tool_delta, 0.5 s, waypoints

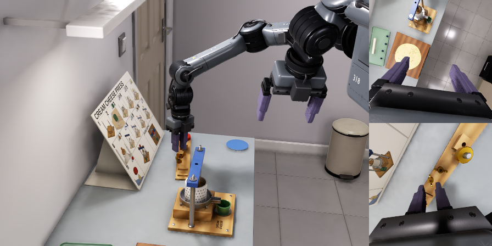R 3 832 1511, -1 100 -1, 78 1 62, 25. L 223 403 888, -6 94 35, 100 4 5, 94. Base. Camera 907, 1 44 90, 100 -3 0

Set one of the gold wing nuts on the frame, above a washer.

R500502552499499503500 L500500500 B500500500
